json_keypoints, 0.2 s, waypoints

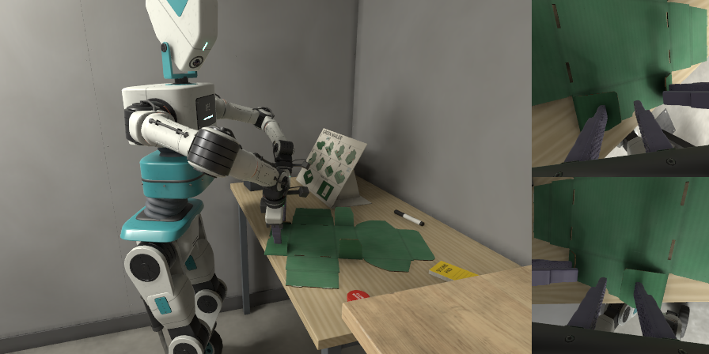R 374 -60 830, 0 49 -87, -1 -87 -49, 46. L 374 61 830, -1 -49 -87, 0 -87 49, 45. Base. Camera 474 -1093 1342, -13 95 -29, 99 13 -2
{"right": {"points": [373.6, -118.3, 935.1, 373.9, -31.1, 846.4, 373.5, -88.3, 814.4]}, "left": {"points": [375.0, 119.7, 935.0, 374.2, 32.6, 846.2, 374.3, 89.5, 814.4]}, "base": [0.0, 0.0, 0.000]}

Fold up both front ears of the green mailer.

{"right": {"points": [373.7, -113.2, 923.6, 374.1, -25.2, 835.6, 373.8, -82.2, 803.1]}, "left": {"points": [374.5, 115.0, 923.2, 373.7, 26.8, 835.5, 374.1, 83.4, 803.0]}, "base": [-0.1, 0.0, 0.000]}
